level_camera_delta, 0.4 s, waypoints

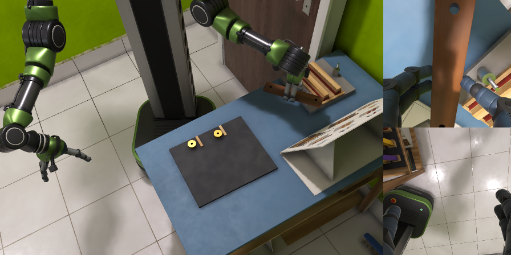R -533 987 542, 0 100 -2, -92 -1 -40, 126, tips 0 -75 146, 12 74 147, -12 74 147. L 263 1025 825, 0 100 -2, 46 2 89, 35, tips 0 26 145, 12 -26 146, -12 -26 146. Base. Camera 1122, -9 82 56, 99 11 0

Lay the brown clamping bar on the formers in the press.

R500500500 L585477569500430500485t500485496i500514496m500513496 B500500500
